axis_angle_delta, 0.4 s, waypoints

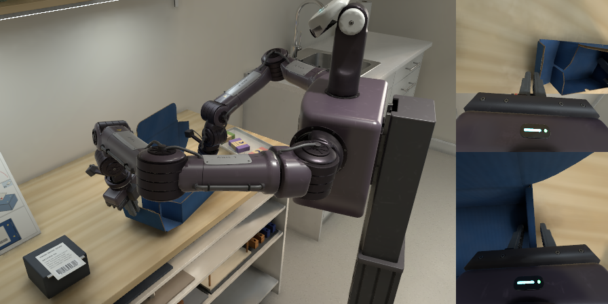R 532 -192 22, 40 -12 -91, -12 -99 8, 34. L 567 154 100, -4 -30 -95, -12 -95 30, 6. Base. Camera -35 983 850, 31 -81 -49, -93 -36 1

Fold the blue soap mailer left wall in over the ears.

right position: 0.1 -0.1 -1.0; rotation: -0.53 -0.76 -0.37 1.0
left position: -0.4 -3.8 0.1; rotation: -0.99 0.12 0.00 9.5; gripper: 6.8
